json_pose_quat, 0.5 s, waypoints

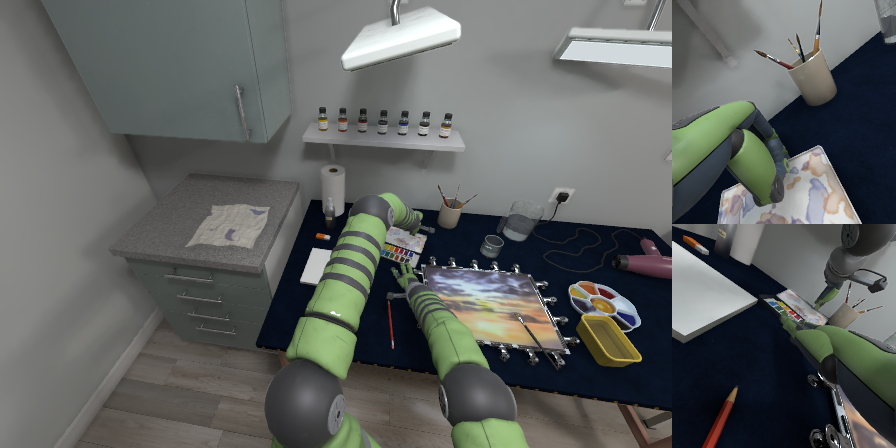R 565 480 -24, 13 15 -98, 64 75 20, 31, tips 63 122 85, 27 162 112, 4 174 119. L 794 683 29, 22 15 -96, -80 -54 -27, 0, tips 22 -48 91, 15 -41 144, 6 -33 81. Camera 19 76 852, 41 65 -64, 85 -53 0
{"right": {"position": [0.565, 0.480, -0.024], "rotation": [0.035, 0.345, 0.934, 0.092], "gripper": 0.031, "thumb": [0.063, 0.122, 0.085], "index": [0.027, 0.162, 0.112], "middle": [0.004, 0.174, 0.119]}, "left": {"position": [0.794, 0.683, 0.029], "rotation": [0.120, -0.875, 0.464, -0.063], "gripper": 0.000, "thumb": [0.022, -0.048, 0.091], "index": [0.015, -0.041, 0.144], "middle": [0.006, -0.033, 0.081]}}

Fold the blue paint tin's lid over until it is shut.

{"right": {"position": [0.563, 0.478, -0.026], "rotation": [0.032, 0.344, 0.934, 0.085], "gripper": 0.028, "index": [0.027, 0.163, 0.112], "middle": [0.005, 0.167, 0.125]}, "left": {"position": [0.754, 0.657, 0.077], "rotation": [0.130, -0.872, 0.467, -0.068], "thumb": [0.022, -0.048, 0.092], "middle": [0.006, -0.034, 0.081]}}
